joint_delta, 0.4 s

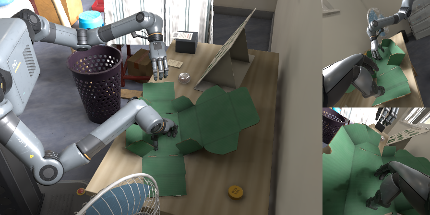R joints 26 19 -22 96 46 -77 -27, 590 -81 18, 1 1 -100, 51 86 1, 70, tips 16 3 123, 27 90 125, 6 89 124, -16 91 121. L joints 32 42 -10 94 89 -88 -50, 582 202 135, 2 -18 -98, -17 97 -18, 48, tips 17 -15 124, 26 -79 125, 6 -79 125, -15 -78 121. Torso joints 646. Base. Camera 565 -964 926, 2 76 -64, 100 -4 -2

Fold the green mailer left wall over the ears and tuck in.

R497498495482498509492498t500502501i500500500m500501500r500500500 L470481582353615465334484t501486499i499509499m500505499r500501500 T499 B500500500
